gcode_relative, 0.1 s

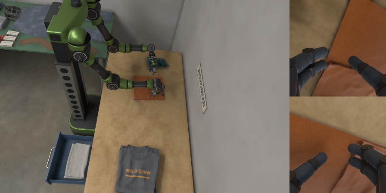R 652 -122 869, -15 10 -98, -84 -53 8, 32, tips 0 -25 146, 12 24 146, -12 24 146. L 616 132 873, 6 -17 -98, 37 -91 18, 32, tips 0 25 145, 12 -24 146, -12 -24 146. Base. Camera 425 -1239 2432, 7 57 -82, 99 3 10

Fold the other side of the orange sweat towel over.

T1 G91 G1 X6.7 Y0.5 Z-0.9 A-0.7 B-0.8 C-0.7 S32.6
T2 G91 G1 X8.9 Y0.0 Z-1.0 A0.8 B0.8 C3.3 S32.1
